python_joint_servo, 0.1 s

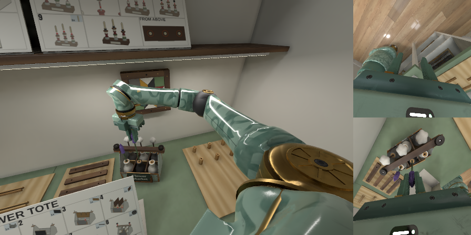R joints 87 37 -78 87 -137 120 -110, 522 -211 1086, 0 0 -100, -88 -47 0, 14. L joints 98 93 -106 98 -120 94 -109, 343 558 1014, 0 1 -100, 100 6 0, 48. Torso joints 409. Base. Head -45 34. Camera 106 -62 1464, 59 -59 -56, -71 -71 0
right.servo_j([1.515, 0.647, -1.361, 1.514, -2.393, 2.089, -1.918])
right.gripper.move(0.014)
left.servo_j([1.710, 1.618, -1.846, 1.713, -2.101, 1.634, -1.895])
left.gripper.move(0.048)
torso.move(0.409)
base.move(0.000, 0.000, 0.000)
head.move(-0.784, 0.594)

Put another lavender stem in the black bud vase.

right.servo_j([1.496, 0.647, -1.361, 1.516, -2.396, 2.069, -1.907])
right.gripper.move(0.009)
head.move(-0.783, 0.594)
